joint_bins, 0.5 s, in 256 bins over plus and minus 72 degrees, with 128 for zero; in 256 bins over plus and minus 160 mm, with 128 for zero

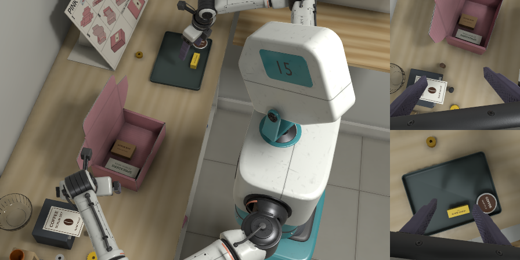R joints 104 82 -120 97 82 -62 38, 457 -510 903, 24 -7 -97, -35 -94 -1, 81. L joints 89 50 -83 96 97 -75 -20, 526 175 1019, 15 -34 -93, -91 -41 0, 128. Torso joints 407. Base. Camera 83 718 2399, 14 -51 -85, -95 -30 2

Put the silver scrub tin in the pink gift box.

123 135 131 109 137 132 105 161 128 128 128 128 128 128 128 255 128 128 128 128
